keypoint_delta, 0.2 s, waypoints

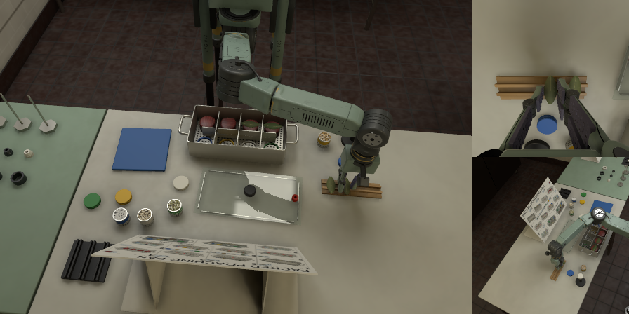R 319 900 538, 0 100 0, -100 0 10, 23. Base. Camera 933, 0 82 57, 100 0 0

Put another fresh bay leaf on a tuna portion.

R498489501496500500505500498 B500500500
